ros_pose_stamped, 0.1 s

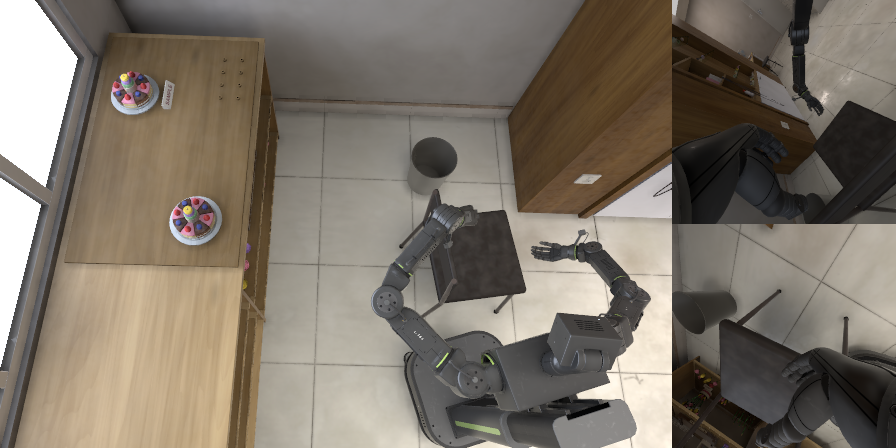R 459 -386 577, 51 86 0, 0 0 -100, 66, tips 12 0 104, 17 79 106, 4 79 105, -10 79 102, -23 80 90. L 537 38 972, 31 -4 -95, 14 99 0, 50, tips 13 -8 105, 18 -71 106, 3 -71 105, -10 -71 102, -23 -73 92. Base. Camera 145 605 2434, 32 -11 -94, -27 -96 2
right_pose: {position: {x: 0.4587, y: -0.3857, z: 0.5773}, orientation: {x: -0.681, y: 0.184, z: -0.186, w: 0.683}}
right_gripper: {position: 0.0661}
right_thumb: {thumb_x: 0.0123, thumb_y: 0.0002, thumb_z: 0.1045}
right_index: {index_x: 0.0174, index_y: 0.0788, index_z: 0.1056}
right_middle: {middle_x: 0.0036, middle_y: 0.0789, middle_z: 0.1052}
right_ring: {ring_x: -0.0100, ring_y: 0.0794, ring_z: 0.1022}
right_little: {little_x: -0.0232, little_y: 0.0802, little_z: 0.0897}
left_pose: {position: {x: 0.5375, y: 0.0382, z: 0.9722}, orientation: {x: 0.070, y: 0.985, z: -0.011, w: 0.156}}
left_gripper: {position: 0.0498}
left_thumb: {thumb_x: 0.0128, thumb_y: -0.0082, thumb_z: 0.1045}
left_index: {index_x: 0.0175, index_y: -0.0706, index_z: 0.1056}
left_middle: {middle_x: 0.0033, middle_y: -0.0707, middle_z: 0.1051}
left_ring: {ring_x: -0.0104, ring_y: -0.0711, ring_z: 0.1025}
left_little: {little_x: -0.0230, little_y: -0.0726, little_z: 0.0917}
base: {forward: 0.0000, left: 0.0000, turn_left: 0.000}

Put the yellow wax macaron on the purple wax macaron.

right_pose: {position: {x: 0.4594, y: -0.3854, z: 0.5522}, orientation: {x: -0.681, y: 0.184, z: -0.186, w: 0.683}}
right_gripper: {position: 0.0663}
right_thumb: {thumb_x: 0.0124, thumb_y: 0.0004, thumb_z: 0.1044}
right_index: {index_x: 0.0175, index_y: 0.0792, index_z: 0.1059}
right_middle: {middle_x: 0.0036, middle_y: 0.0796, middle_z: 0.1050}
right_ring: {ring_x: -0.0100, ring_y: 0.0797, ring_z: 0.1022}
right_little: {little_x: -0.0228, little_y: 0.0804, little_z: 0.0897}
left_pose: {position: {x: 0.5375, y: 0.0382, z: 0.9476}, orientation: {x: 0.070, y: 0.985, z: -0.011, w: 0.156}}
left_gripper: {position: 0.0494}
left_thumb: {thumb_x: 0.0129, thumb_y: -0.0079, thumb_z: 0.1046}
left_index: {index_x: 0.0176, index_y: -0.0709, index_z: 0.1056}
left_middle: {middle_x: 0.0033, middle_y: -0.0705, middle_z: 0.1051}
left_ring: {ring_x: -0.0104, ring_y: -0.0709, ring_z: 0.1025}
left_little: {little_x: -0.0228, little_y: -0.0730, little_z: 0.0920}
base: {forward: 0.0000, left: 0.0002, turn_left: 0.000}
